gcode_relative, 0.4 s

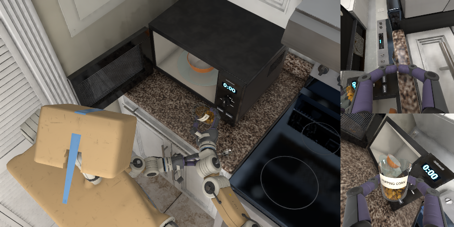R 513 23 1106, 76 64 -12, 55 -53 65, 56, tips 0 -42 146, 0 30 146. L 449 -42 910, 78 -63 -1, 7 10 -99, 0, tips 0 9 131, 0 -7 131. Camera -85 -377 2183, 39 39 -83, 66 -75 -4

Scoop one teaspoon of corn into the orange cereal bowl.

T1 G91 G1 X-1.3 Y-5.2 Z-1.1 A-0.5 B-0.7 C-0.2 S41.3
T2 G91 G1 X0.0 Y-0.4 Z-0.2
T2 M100 (thumb) 0.0 -11.1 -8.6
T2 M100 (index) 0.0 17.3 -14.8
